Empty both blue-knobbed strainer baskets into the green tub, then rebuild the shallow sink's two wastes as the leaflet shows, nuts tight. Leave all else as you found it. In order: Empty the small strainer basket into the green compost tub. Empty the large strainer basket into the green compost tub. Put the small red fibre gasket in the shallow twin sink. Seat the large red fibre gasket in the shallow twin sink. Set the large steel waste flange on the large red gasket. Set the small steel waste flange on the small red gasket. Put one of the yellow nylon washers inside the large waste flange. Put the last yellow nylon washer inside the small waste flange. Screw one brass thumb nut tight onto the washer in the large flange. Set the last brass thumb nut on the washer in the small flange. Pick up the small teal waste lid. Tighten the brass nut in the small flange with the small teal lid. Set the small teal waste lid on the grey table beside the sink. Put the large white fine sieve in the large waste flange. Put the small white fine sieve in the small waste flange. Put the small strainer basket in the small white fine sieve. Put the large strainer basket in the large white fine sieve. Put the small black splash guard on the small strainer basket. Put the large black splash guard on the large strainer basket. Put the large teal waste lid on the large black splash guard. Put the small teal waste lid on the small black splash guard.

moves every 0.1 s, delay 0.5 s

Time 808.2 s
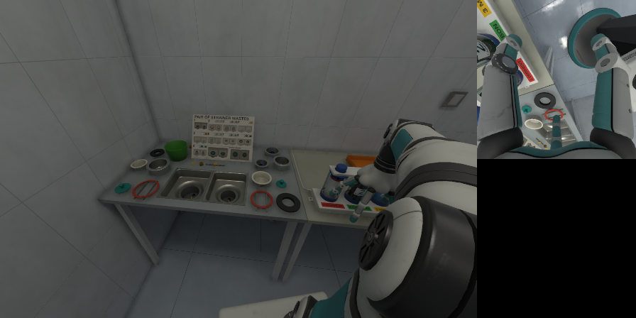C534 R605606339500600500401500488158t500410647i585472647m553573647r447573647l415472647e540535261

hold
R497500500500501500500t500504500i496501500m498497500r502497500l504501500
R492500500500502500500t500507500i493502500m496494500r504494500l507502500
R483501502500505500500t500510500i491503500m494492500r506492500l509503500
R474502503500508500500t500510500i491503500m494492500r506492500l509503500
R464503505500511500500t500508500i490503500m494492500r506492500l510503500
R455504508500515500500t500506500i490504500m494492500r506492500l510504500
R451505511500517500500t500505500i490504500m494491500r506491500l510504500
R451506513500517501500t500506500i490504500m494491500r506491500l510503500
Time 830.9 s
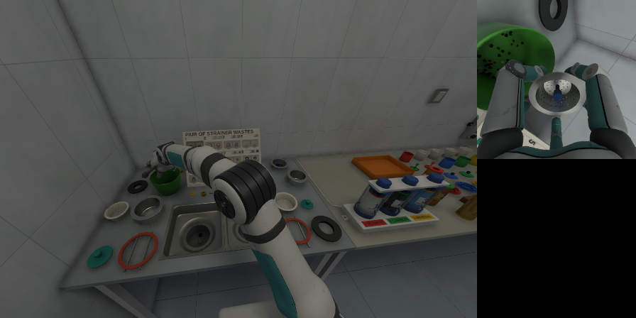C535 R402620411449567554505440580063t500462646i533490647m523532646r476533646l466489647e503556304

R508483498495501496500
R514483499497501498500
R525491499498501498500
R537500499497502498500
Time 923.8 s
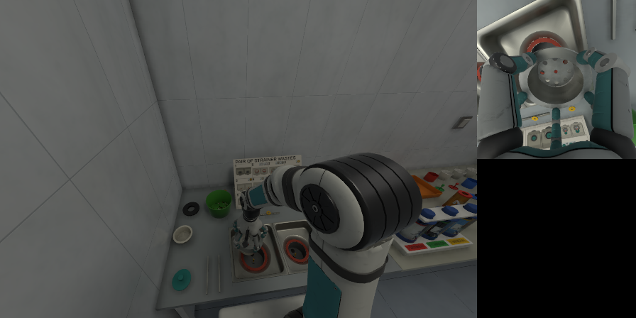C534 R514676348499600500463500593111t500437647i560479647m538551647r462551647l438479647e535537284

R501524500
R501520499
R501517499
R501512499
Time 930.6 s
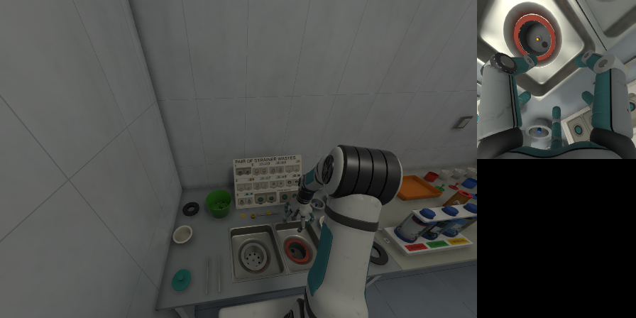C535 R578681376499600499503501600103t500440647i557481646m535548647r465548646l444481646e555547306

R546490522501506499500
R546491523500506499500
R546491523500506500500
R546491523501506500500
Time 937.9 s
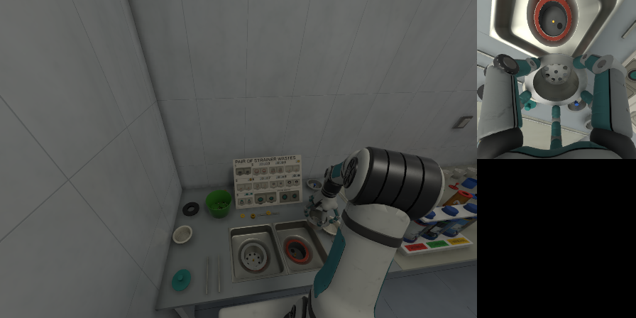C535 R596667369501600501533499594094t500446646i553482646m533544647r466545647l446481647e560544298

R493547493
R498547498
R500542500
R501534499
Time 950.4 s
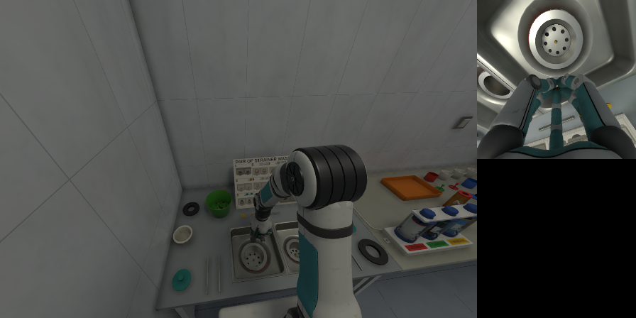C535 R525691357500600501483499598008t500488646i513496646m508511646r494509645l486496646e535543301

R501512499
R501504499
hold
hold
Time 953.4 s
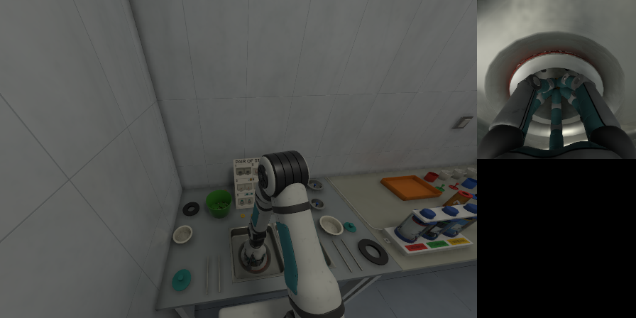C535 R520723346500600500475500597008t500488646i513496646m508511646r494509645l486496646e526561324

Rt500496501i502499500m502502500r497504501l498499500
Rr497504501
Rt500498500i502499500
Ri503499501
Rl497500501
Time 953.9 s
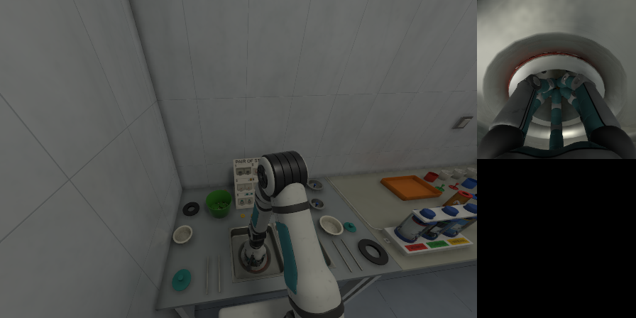C535 R520723346500600500475500597009t500488646i513496646m508511646r493509645l486496646e526561324

Ri504499502m501501501
Rr499501501
Ri504499502l496499502
R501499499m500501500r499501501
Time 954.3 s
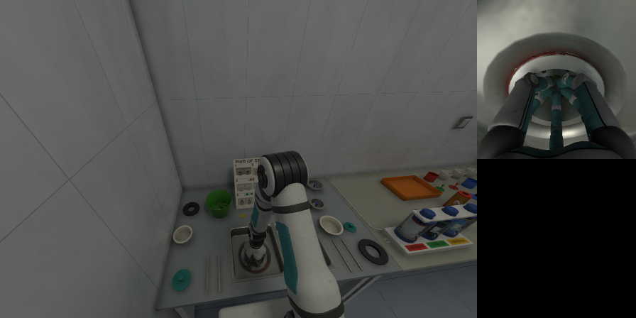C535 R520723346500600500475500597016t500484646i514495646m509513646r491513646l486495646e526561324

R501496499i504499501
R501493499t500498500i505499501m501503500r499503501l495499501
R501486500t500495500i506498500m503504500r497504500l494498500
R501480500i503499499r498503500l497499499
R501477499i501500499
R501478499
R501484499
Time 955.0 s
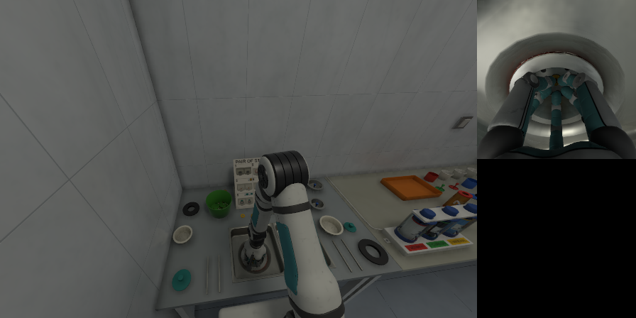C535 R520722346500600500475500597017t500484646i517494647m510514647r490513647l483495647e526561323

R501490500
hold
hold
R501499499
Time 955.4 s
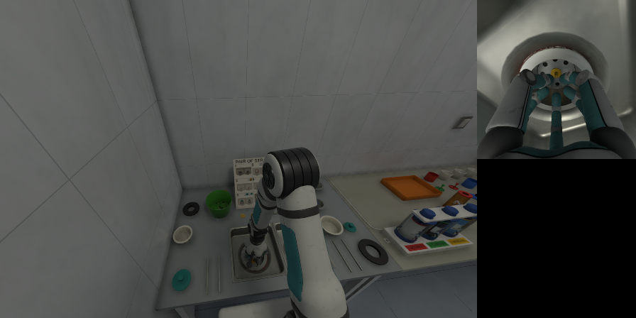C535 R520714346500600500475500597026t500479646i520494646m512517647r488517647l480494647e528555317

hold
hold
hold
R501495499
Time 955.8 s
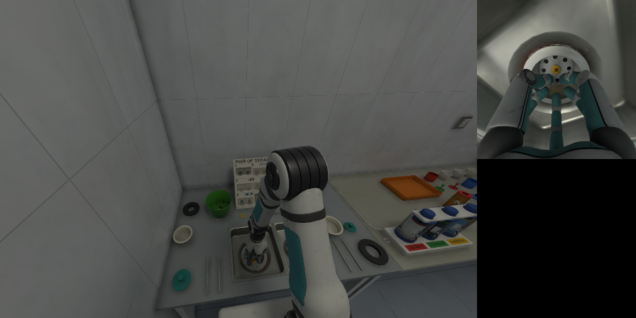C535 R520710346500600500475500597026t500479646i521494646m513517647r488517647l479494646e529551313

R500489500500501500500
R499480504500502500500
R498473510500504500500
R495470522500506500500
R491472533500508500500
R489477540500508500500
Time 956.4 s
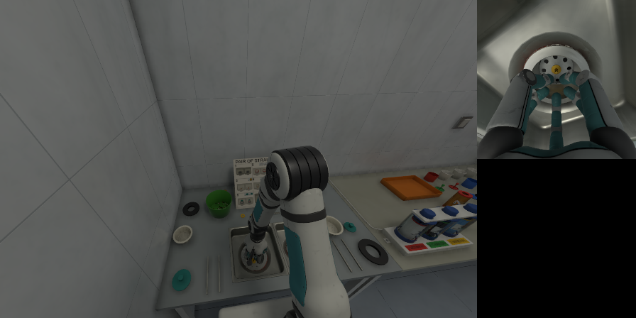C535 R520709346500600500475500597026t500479646i521494646m513517647r488517647l479494646e529551312

R488481543500509500500
R487482545500509500500
R487483544500509500500
R488484542501508500500
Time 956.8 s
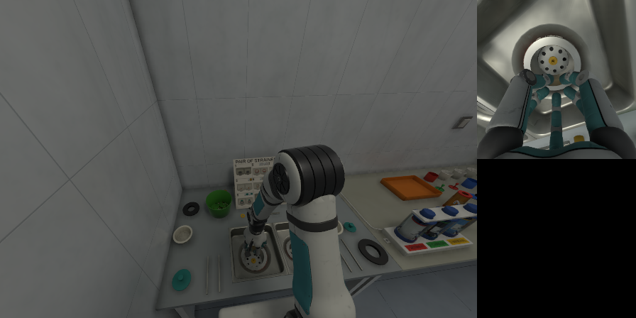C535 R519700350500600500479500598026t500479646i521494646m513517647r488517647l479494646e531546305

R489485539501507500500
R491488532501506501500
R494493524500505501500
R497500514500503500500
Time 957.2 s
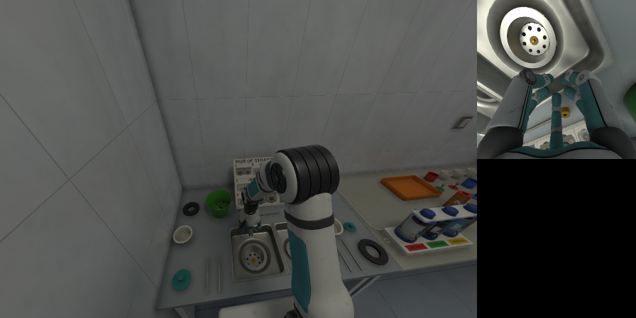C535 R513690371500600500494500600026t500479646i521494646m513517647r488517647l479494646e530548308

R499505506
R500504501
hold
hold
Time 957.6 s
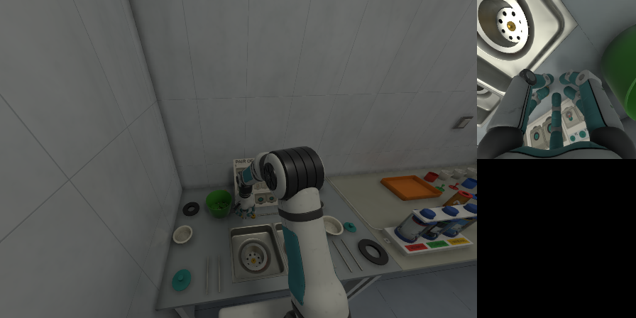C535 R508684388500600500505500600026t500479646i521494646m513517647r488517647l479494646e528553314

hold
hold
hold
hold
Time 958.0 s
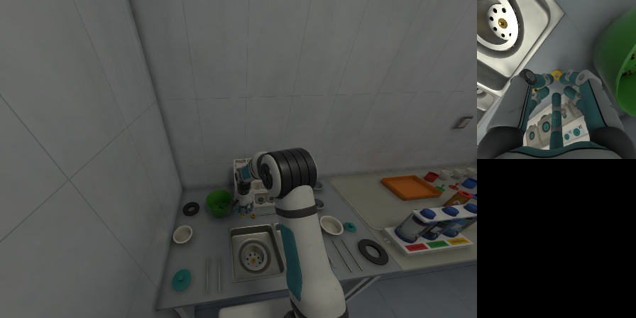C535 R506685392500600500508500600026t500479646i521494646m513517647r488517647l479494646e527555318

hold
R501504499
R501510499
R501516500
R501519500
R501516499
R501510499
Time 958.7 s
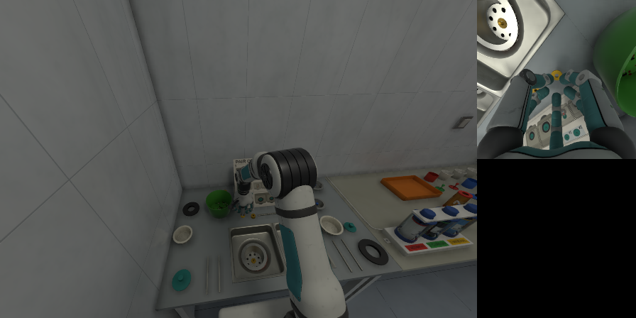C535 R506685392500600500508500600026t500479646i521494646m513517647r488517647l479494646e527555318

R501505499
hold
hold
Rt500501500i499500500m499498500r501498500l501500500
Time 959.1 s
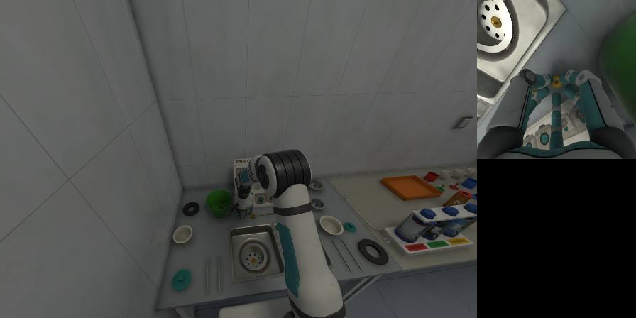C535 R506693392500600500508500600026t500479646i521494646m513517647r488517647l479494646e526559321

Rt500505500i495501500m497496500r503496500l505501500
Rm497496500r503496500
Rt500505500i495501500m497496500r503496500l505502500
Rt500505500i495502500m497496500r503495500l505502500
Rt500505500i495502500m497496500r503495500l505502500
Rt500505500i495502500m500500499r500500499l500500499
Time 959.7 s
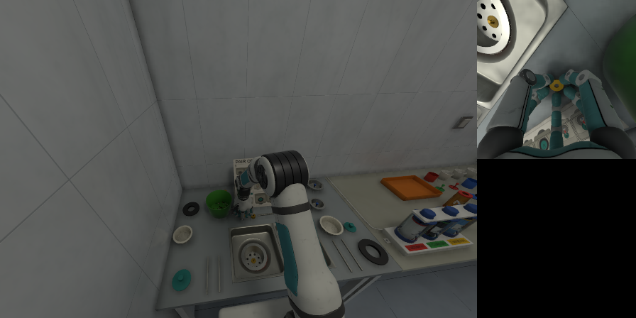C535 R506695392500600500508500600026t500479646i520494646m512517647r488516647l480494646e526560322

Rt500502500i498500499m499499499r501499499l501500499
Rt500502499i496501498m498497498r503497498l504501498
hold
hold
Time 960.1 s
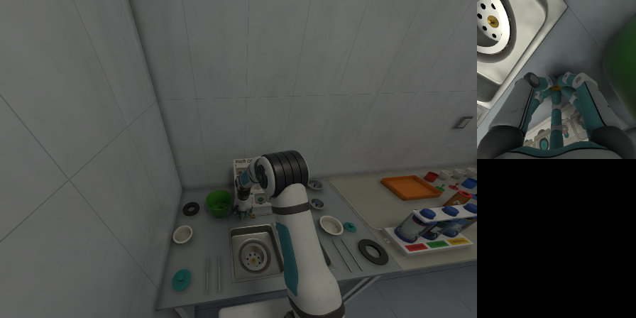C535 R506695392500600500508500600015t500485647i515495647m509513647r491512647l485495647e526560322

R501497499r503496498
R501494499
R501491499
R501490499
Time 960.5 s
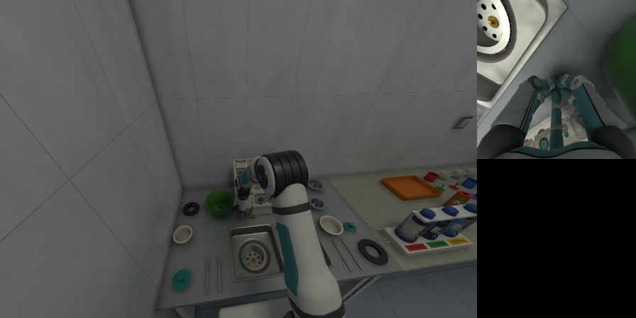C535 R506694392500600500508500600010t500488647i513496647m508511647r492511647l486495647e526560322

hold
hold
R501499500
hold
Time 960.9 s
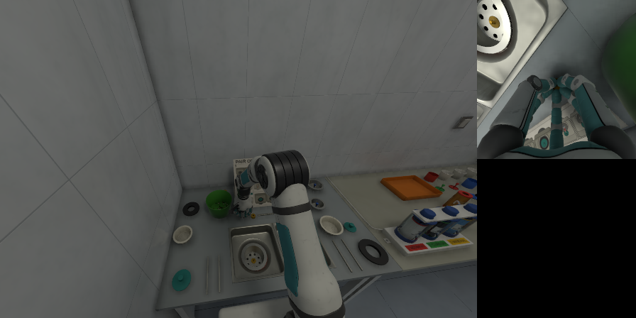C535 R506693392500600500508500600010t500488647i513496647m508511647r493510647l486495647e526559322

R501498499
R502494498
R504490497
R513488493
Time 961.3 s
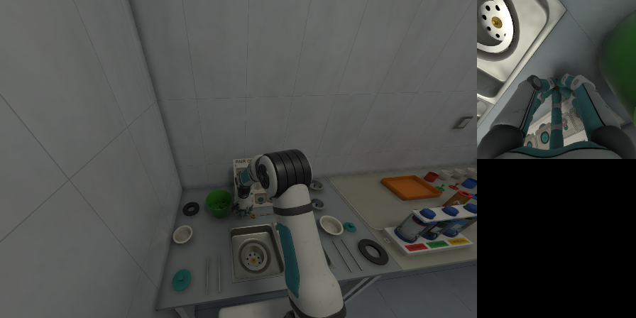C535 R506691392500600500508500600010t500488647i513496647m508511647r493510647l486495647e526558321

R524489487
R536493481
R543497477
R547499475
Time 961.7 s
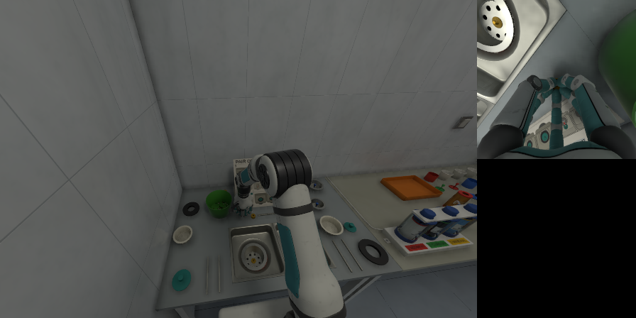C535 R507690392500600500508500600010t500488647i513496647m508511647r493510647l486495647e527558320

R548500474
R548500474
R547499474
R547499474
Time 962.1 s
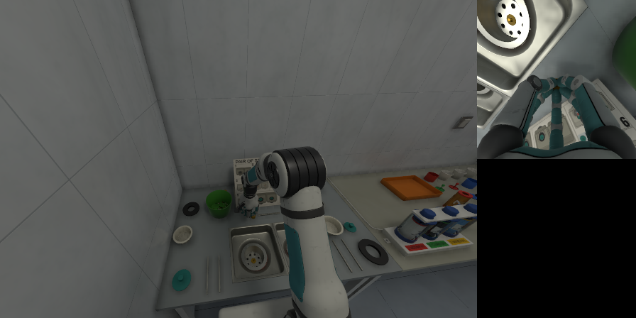C535 R516686387500600500508500600010t500488647i513496647m508511647r493510647l486495647e532552315

R548499475
R548499475
R547500474
R546505474
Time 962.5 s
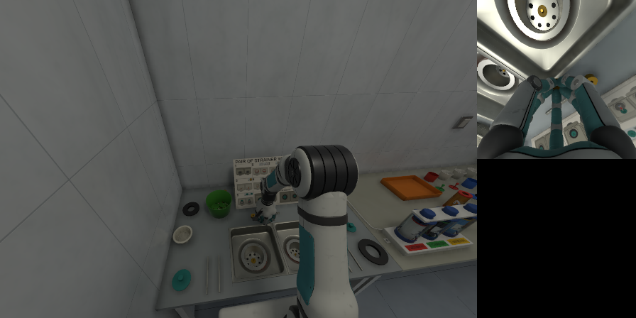C535 R534686377500600500508500600010t500488647i513496647m508511647r493510647l486495647e540547308

R543512477
R533527483
R521539488
R510541494
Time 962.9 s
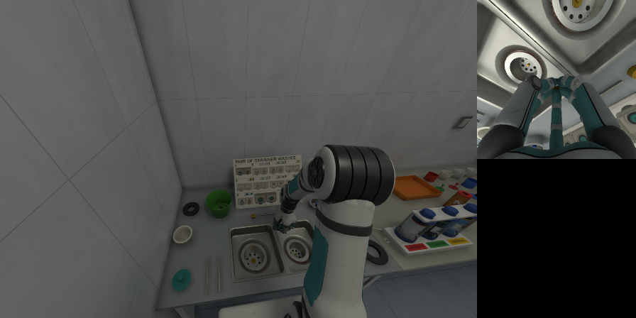C535 R557686365499600500508500600010t500488647i513496647m508511647r493510647l486495647e548544302

R503535498
R500525499
R500514499
R500506499
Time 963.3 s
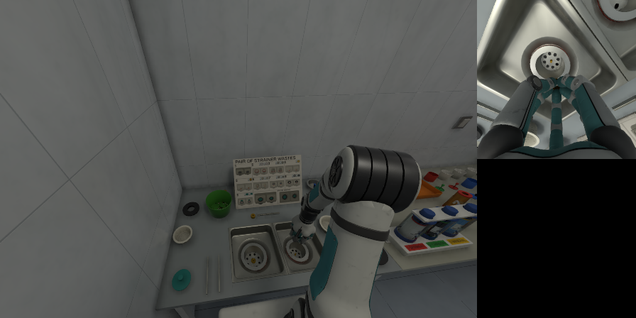C534 R575693355499600500508500600010t500488647i513496647m508511647r493510647l486495647e556545303

hold
hold
hold
hold
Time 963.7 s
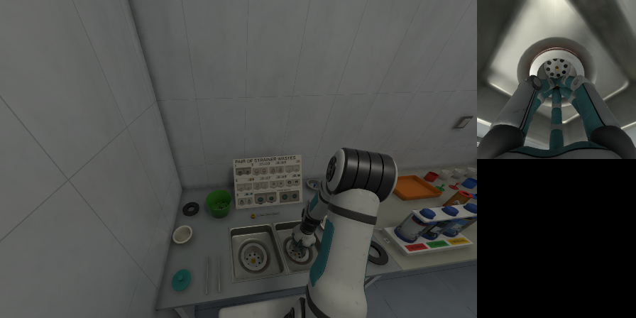C535 R578708353500600500508500600010t500488647i513496647m508511647r493510647l486495647e562553313

hold
hold
R499499499
hold
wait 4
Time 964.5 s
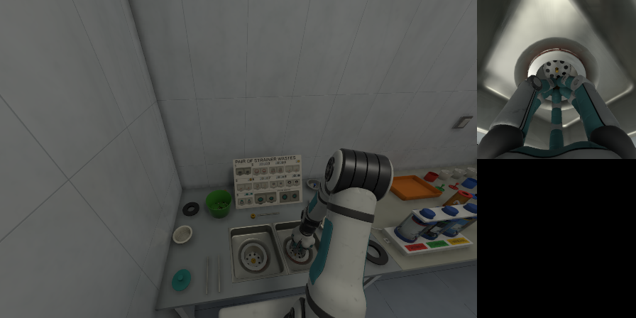C535 R578710354500600500508500600010t500488647i513496647m508511647r493510647l486495647e563554315

hold
R500504499
R499510499
R499516499
R500517499
R500514499
R500510499
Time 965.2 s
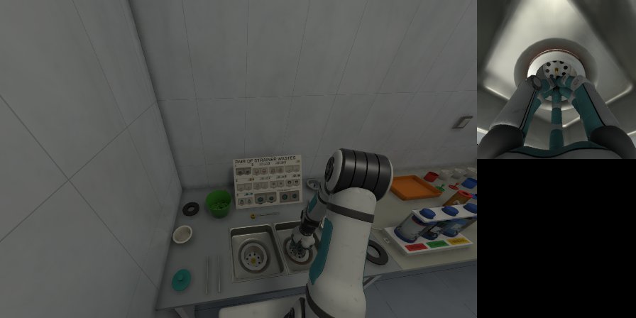C535 R578710354500600500508500600010t500488647i513496647m508511647r493510647l486495647e562554315

R500505499
hold
hold
hold
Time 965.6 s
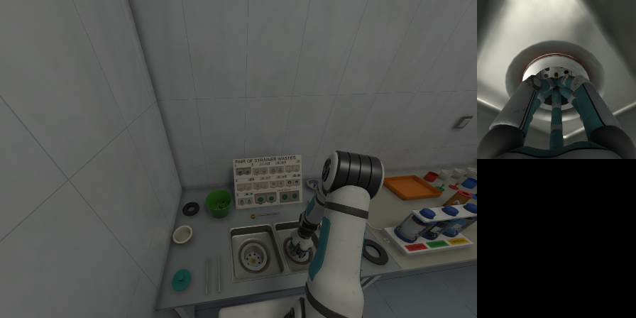C535 R577717353500600500508500600010t500488647i513496647m508511647r493510647l486495647e564559319

Rt500500499i498500498m498498499r501498498l503501498
Rt500498499i500500499m500501500r499501499l500500499
Rt500497499i502499499m501502500r498503499l499500499
Rt500497500r498503500
Rm501502500l498500500
Ri502499501l498499501
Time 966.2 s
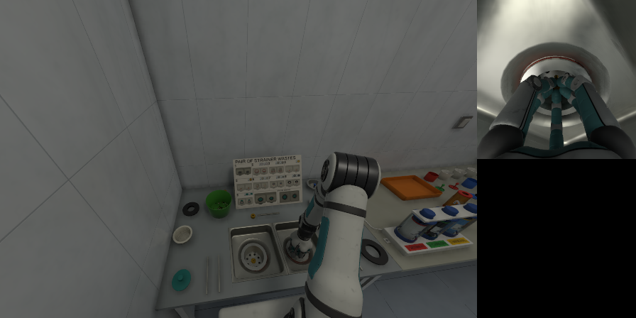C535 R577719353500600500508500600010t500488647i513496647m508511647r493510647l486495647e565561321

Ri503499501
Rm502502501r498502501l497499501
hold
Ri504498502m502503501l497499502
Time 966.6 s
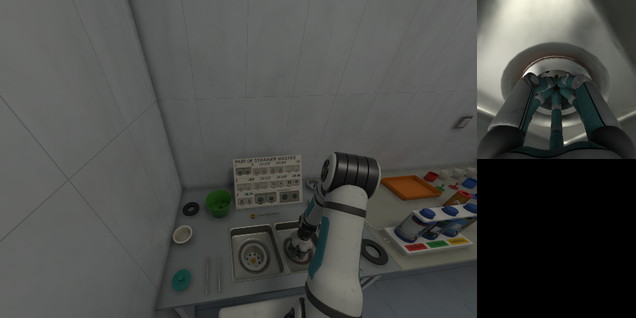C535 R577719353500600500508500600013t500485646i514496646m508512646r492511646l486495646e565561321

Rl496498502
hold
R500497499m502503502r497502502l496498502
R500493499t500499500i505498502m503504502r497503502l495498502
